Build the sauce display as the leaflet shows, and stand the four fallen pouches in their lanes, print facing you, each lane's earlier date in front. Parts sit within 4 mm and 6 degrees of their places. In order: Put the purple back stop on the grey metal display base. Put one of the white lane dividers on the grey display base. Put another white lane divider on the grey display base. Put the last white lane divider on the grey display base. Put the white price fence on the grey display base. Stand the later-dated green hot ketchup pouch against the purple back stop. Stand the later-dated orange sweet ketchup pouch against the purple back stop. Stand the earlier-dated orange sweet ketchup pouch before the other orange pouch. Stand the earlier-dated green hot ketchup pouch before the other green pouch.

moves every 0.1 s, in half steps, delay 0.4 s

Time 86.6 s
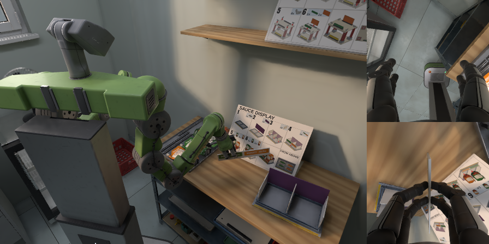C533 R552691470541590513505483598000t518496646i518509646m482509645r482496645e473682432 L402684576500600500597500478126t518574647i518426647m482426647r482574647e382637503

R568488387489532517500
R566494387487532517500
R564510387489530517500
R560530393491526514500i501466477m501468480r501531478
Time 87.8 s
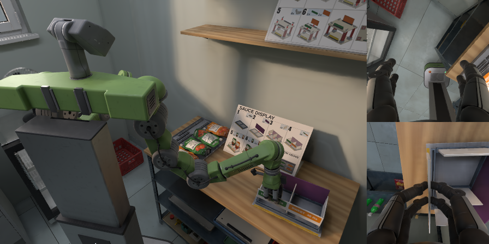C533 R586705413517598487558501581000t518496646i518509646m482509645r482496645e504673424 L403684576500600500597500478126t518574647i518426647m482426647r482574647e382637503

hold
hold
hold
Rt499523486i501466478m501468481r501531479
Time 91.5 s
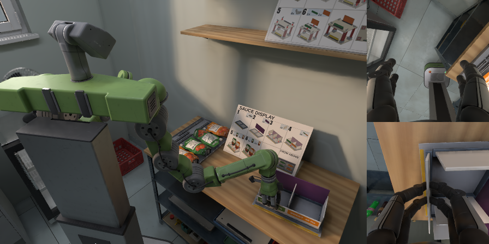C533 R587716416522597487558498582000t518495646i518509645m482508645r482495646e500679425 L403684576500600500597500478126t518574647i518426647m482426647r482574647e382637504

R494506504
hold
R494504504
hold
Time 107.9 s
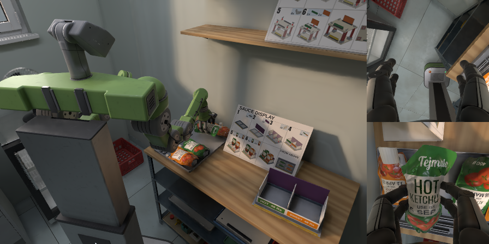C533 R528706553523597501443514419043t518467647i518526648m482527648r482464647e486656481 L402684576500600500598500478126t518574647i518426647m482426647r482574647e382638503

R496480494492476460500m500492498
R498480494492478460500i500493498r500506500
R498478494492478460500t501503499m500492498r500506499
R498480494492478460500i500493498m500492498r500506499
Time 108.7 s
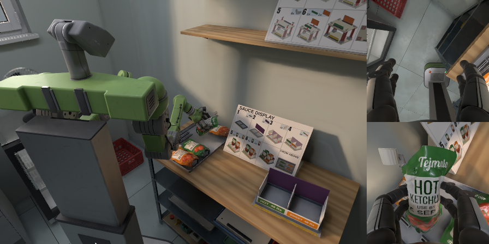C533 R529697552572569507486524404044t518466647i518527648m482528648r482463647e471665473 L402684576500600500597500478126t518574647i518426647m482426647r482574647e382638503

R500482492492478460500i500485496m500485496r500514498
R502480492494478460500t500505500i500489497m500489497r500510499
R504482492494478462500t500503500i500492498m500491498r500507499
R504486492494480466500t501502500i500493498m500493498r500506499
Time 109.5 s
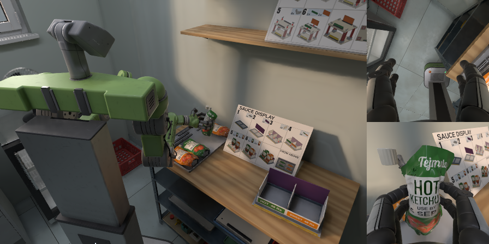C533 R530689551593523529528508404038t518469646i518523648m482525648r482466647e466677456 L402684576500600500597500478126t518574647i518426647m482426647r482574647e382638503

R500518496t500506499i500489497m500489497r500511498
Rt501507499i500487497m500487497r500512498
hold
Ri500488497
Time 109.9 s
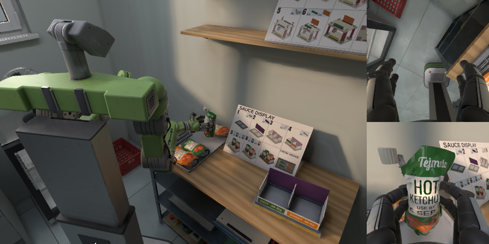C533 R531692550592511537537500407043t518467647i518526648m482528648r482463647e465680450 L402684576500600500598500478126t518574647i518426647m482426647r482574647e382638503

Rt500505499i500491497m500490497r500509499
Rt500504500i500492498m500491498r500508500
Rt500503500i500493498m500492498r500507500
hold
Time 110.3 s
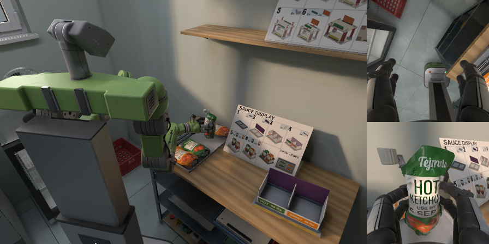C533 R531694550592510537537500407040t518468647i518524648m482526648r482465647e465680450 L402684576500600500597500478126t518574647i518426647m482426647r482574647e382638503

Rt500503499i500493498m500493498r500507499
R502500494504500502500
R507504488508500506500t501505499i500491498m500491498r500508499
R509508486512500509500t501508499i500487497m500487497r500513498
R507510490511500511500t501510498i500483495m500483495r500516497
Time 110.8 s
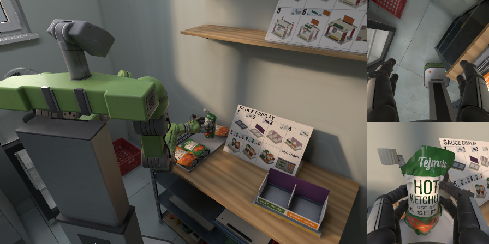C533 R531694550592510537537500407043t518467647i518525648m482527648r482463647e465680450 L402684576500600500597500478126t518574647i518426647m482426647r482574647e382638503

R502514494510500509500r500516497
R500516496508500506500t500506499i500487496m500487496r500512498
R500518496t500504500i500491497m500491498r500508499
R500518496t500503500i500493498m500493498r500507499
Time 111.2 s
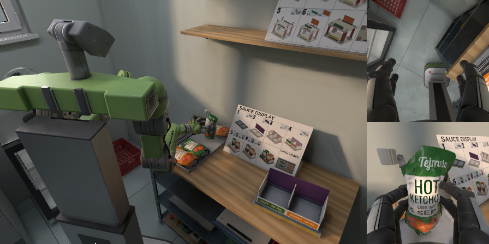C533 R532695549592512537537506407043t518467647i518526648m482527648r482463647e466681449 L402684576500600500597500478126t518574647i518426647m482426647r482574647e382638503

R500514498t500502500m500494499r500506500
Ri500493499r500506500e500508504
R498498498i500493499m500493499r500506500
Rt501503500i500493498m500492498
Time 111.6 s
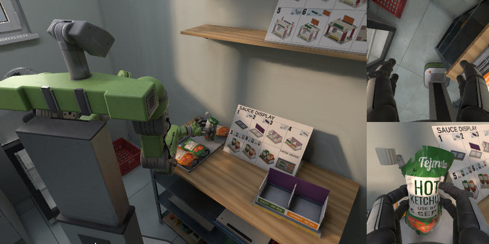C533 R533699548591514538536512408038t518469646i518523647m482524647r482466646e466681448 L402684576500600500597500478126t518574647i518426647m482426647r482574647e382638503

Rr500507499
hold
Ri500491498
R498498498t500497501i500500501m500500501r500500501
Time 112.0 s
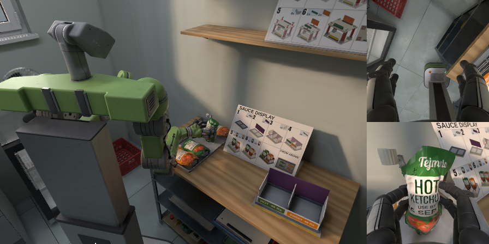C533 R533702548591514538536512408043t518467647i518526648m482527648r482464647e466683448 L402684576500600500597500478126t518574647i518426647m482426647r482574647e382638503

R498500498t500478503i500523503m500523503r500482503
Rt500467501i500542499m500541499r500469500
R500498498t500470499i500541496m500540496r500469498
Rt500480496i500531493m500526495r500478496
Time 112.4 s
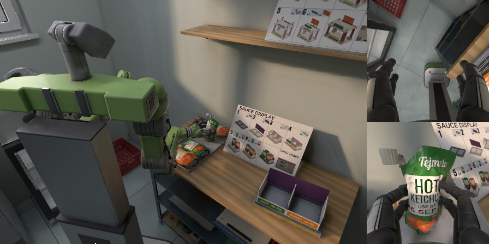C533 R533702548591514538536512408045t518466647i518527648m482528648r482463647e466683448 L402684576500600500597500478126t518574647i518426647m482426647r482574647e382638503

Ri500512496m500510497r500490498
Rt500496498i500502499r500497499
Rt500499500i500498501
Rr500501500
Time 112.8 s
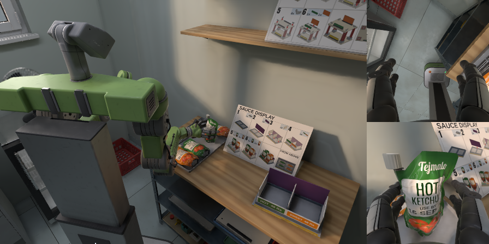C533 R533702548591514538537512408113t518434649i518564650m482564650r482435649e466682448 L402684576500600500597500478126t518574647i518426647m482426647r482574647e382638503

hold
Ri500499500
hold
hold
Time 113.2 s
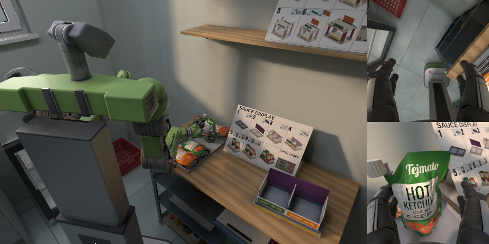C533 R533702548591514538536512408126t518425646i518575646m482574647r482426647e466683448 L402684576500600500597500478126t518574647i518426647m482426647r482574647e382638503

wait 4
R498498498
R480494491
R457488482
R437476471
R426464466
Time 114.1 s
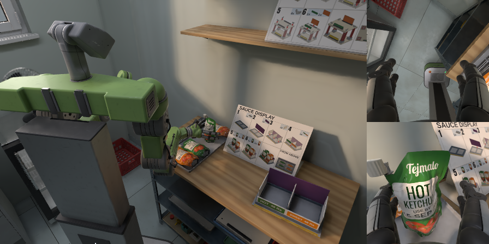C533 R533702548591514538536512408126t518425647i518574647m482574647r482426647e466683448 L402684576500600500597500478126t518574647i518426647m482426647r482574647e382638503

R437456473
R459456482
R480468491
hold
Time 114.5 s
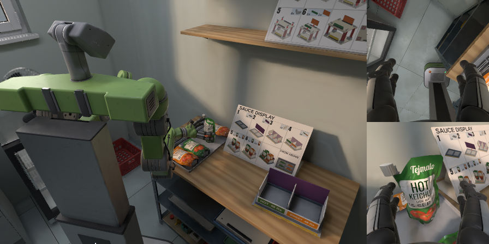C533 R524699544591515538537512408126t518425647i518574647m482574647r482426647e464683444 L402684576500600500597500478126t518574647i518426647m482426647r482574647e382638503

hold
hold
hold
hold
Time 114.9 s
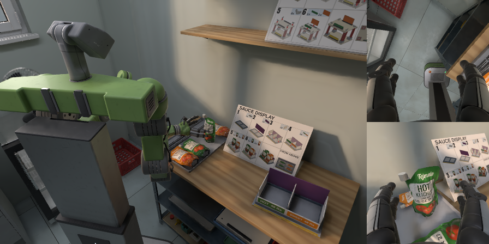C533 R516691541591515538537512408126t518425647i518574647m482574647r482426647e462683440 L402684576500600500597500478126t518574647i518426647m482426647r482574647e382638504

R500498496
hold
hold
hold
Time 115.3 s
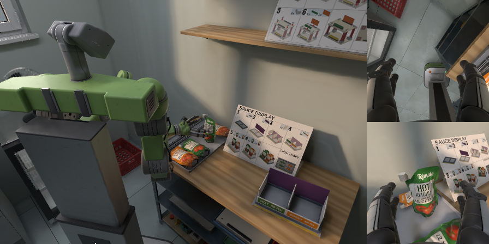C533 R516692541591514538536512408126t518425647i518574647m482574647r482426647e462683440 L402684576500600500597500478126t518574647i518426647m482426647r482574647e382638503

R500496498 L500496498
R500486498e500488502 L498486498e500482502
R500470498e500470502 L498470498e500466502
R500454498e500458504 L498454496e500454502
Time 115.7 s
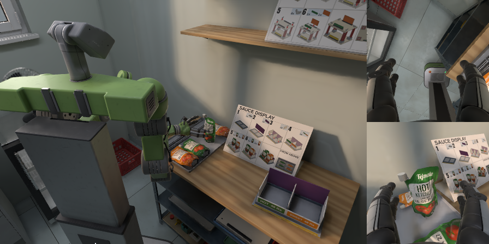C533 R516692541591514538536512408126t518425647i518574647m482574647r482426647e462683440 L402684576500600500597500478126t518574647i518426647m482426647r482574647e382638503

R498446496e500456504 L500446496e502450504
R498446498e500456504 L500446498e502450504
R500452498e500456504 L500452498e502454504
R500456498e500456504 L498456498e500456502
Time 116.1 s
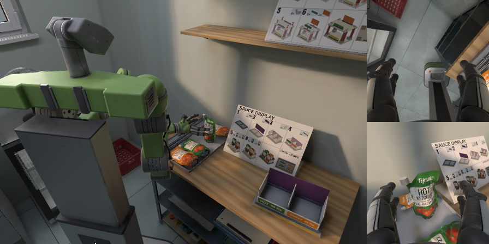C533 R516687541591514538537512408126t518425647i518574647m482574647r482426647e462680440 L402679576500600500598500478126t518574647i518426647m482426647r482574647e382634503

R500458498e500456502 L500458498e500458502
R500458498e500456502 L500456496e500458502
R500462498e500456502 L500460496e500460502
R500474498e500464502 L498474496e500470502
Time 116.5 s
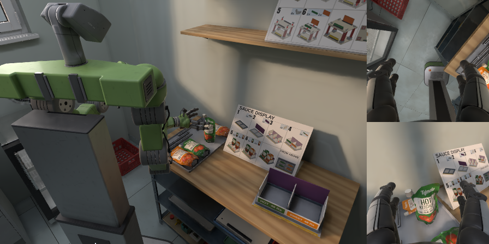C533 R516677541591514538536512408126t518425647i518574647m482574647r482426647e462671440 L402669576500600500597500478126t518574647i518426647m482426647r482574647e382624503

hold
hold
L500500500
hold
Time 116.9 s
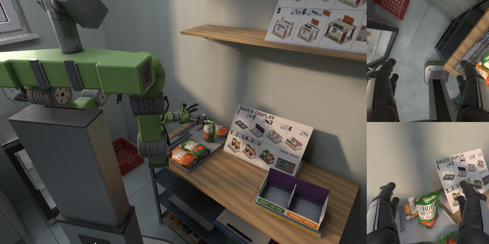C533 R516669541591514538536512408126t518425647i518574647m482574647r482426647e462661440 L402661576500600500597500478126t518574647i518426647m482426647r482574647e382615503

hold
R504498500501506510500t500506500i500495500m500495500r500505500
R508498504505512520500t500511500i500490500m500489500r500511500
R510496509506520530500t500511500i500489500m500489500r500512500
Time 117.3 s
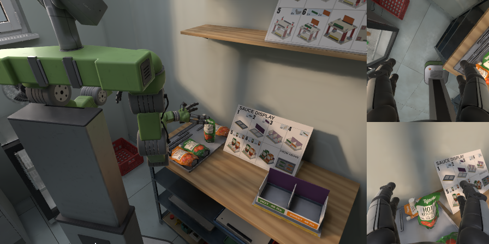C533 R516668541591514538536512408126t518425647i518574647m482574647r482426647e462659440 L402661576500600500598500478126t518574647i518426647m482426647r482574647e382614503

R512496509508526538500t500509500i500489500m500490500r500511500
R512496509510530545500t500507500i500489500m500489500r500511500
R510496509509532549500t500506500i500489500m500489500r500511500
R512496509509532549500t500505500i500489500m500490500r500511500
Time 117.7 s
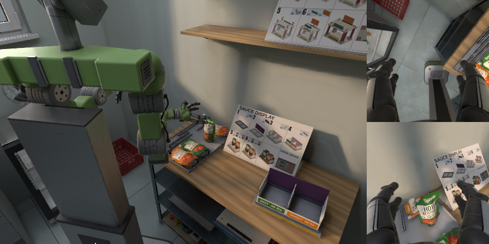C533 R517668542592522533530517406116t518434647i518566647m482566647r482434647e462658443 L402660576500600500597500478126t518574647i518426647m482426647r482574647e382614503

R512494507509532549500t500506500i500489500m500489500r500511500
R514496507509532549500t500507500i500489500m500489500r500511500
R514496507511532551500t500508500i500489500m500489500r500511500
R516496507511532551500t500509500i500489500m500489500r500510500
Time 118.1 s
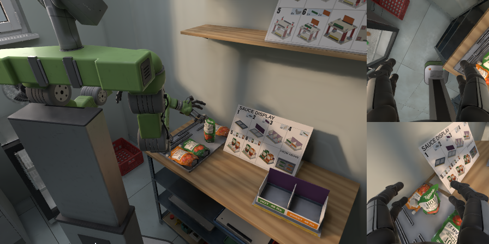C533 R519669544585549516501529404093t518443647i518553647m482553647r482448647e463653455 L402660576500600500597500478126t518574647i518426647m482426647r482574647e382614503

R516496507509532549500t500509500i500495500m500495500r500505500
R514498505509532549500t500509500i500496500m500495500r500504500
R514500505511532549500t500509500
R514500505511532549500t500502499i500493499m500493499r500507499
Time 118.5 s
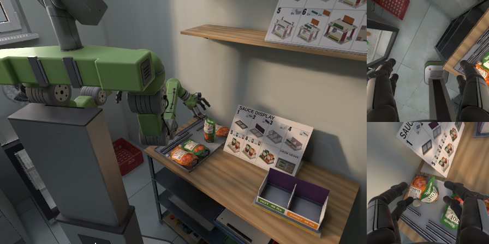C533 R522670545565576503469530410072t518452647i518540647m482540647r482461647e469645468 L402660576500600500597500478126t518574647i518426647m482426647r482574647e382614503

R516500505509532549500t500501500i500499500m500499500r500501500
R514500503510530545500t500502500r500499500
R514504503510526541500i500502500m500502500
R514514505507518528500
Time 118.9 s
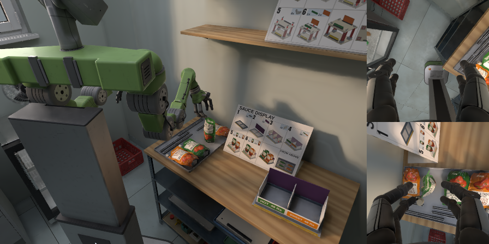C533 R524670547535594497439520423055t518463647i518535647m482535647r482466647e478636477 L402660576500600500597500478126t518574647i518426647m482426647r482574647e382614503

R514520507505510514500
R506514502
R500504500502500500500
hold
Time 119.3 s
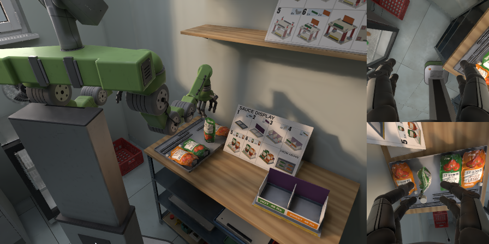C533 R526672548504600499422502438052t518465647i518534647m482534647r482466647e489630482 L402660576500600500597500478126t518574647i518426647m482426647r482574647e382614503

hold
hold
hold
R498518498t500505500i500495500m500495500r500505500
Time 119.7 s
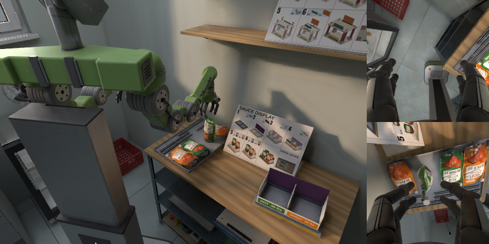C533 R528674549500600500420500440052t518465647i518534647m482534647r482466647e493630482 L403660576500600500597500478126t518574647i518426647m482426647r482574647e382614503

R498538498
R496558498t500506500i500495500m500495500r500505500
R496566498t500506500i500495500m500495500r500505500
R498562498t500506500i500495500m500495500r500505500
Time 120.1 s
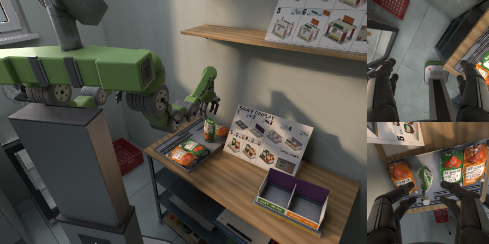C533 R528675550500600500420500440052t518466647i518534647m482534647r482466647e493630482 L402660576500600500597500478126t518574647i518426647m482426647r482574647e382614503

R498548498t500506500i500495500m500495500r500505500
R498538498t500506500i500495500m500495500r500505500
R498530496t500506500i500495500m500495500r500505500
R498518496t500506500i500494500m500495500r500505500
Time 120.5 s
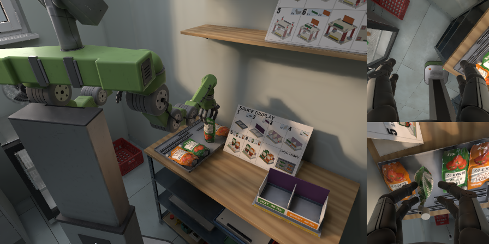C533 R527688549500600500420500440038t518473647i518527647m482528647r482472647e492634482 L402660576500600500597500478126t518574647i518426647m482426647r482574647e382614503

R498508496t500506500i500494500m500495500r500506500
Rt500507500i500494500m500494500r500506500
Rt500507499i500493499m500494499r500506499
Rt500502499i500492499m500493499r500507499
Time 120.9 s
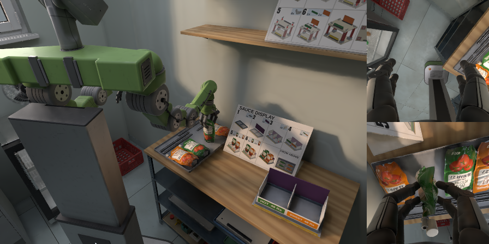C533 R527695550500600500420500440028t518480647i518524647m482522647r482478647e492636481 L402660576500600500597500478126t518574647i518426647m482426647r482574647e382614503

Ri500497499m500493499
Rt500503499i500497499m500497499r500502499
Rt500511497i500488496m500489496r500510496
Rt500517494i500478492m500481492r500519492
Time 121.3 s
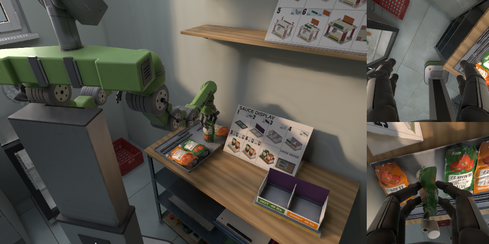C533 R527696550500600500420500440022t518484648i518522648m482520647r482481647e492637481 L402660576500600500597500478126t518574647i518426647m482426647r482574647e382614503

Rt500519492i500473489m500475489r500525489
hold
Rt500514494r500521491
Rr500520491
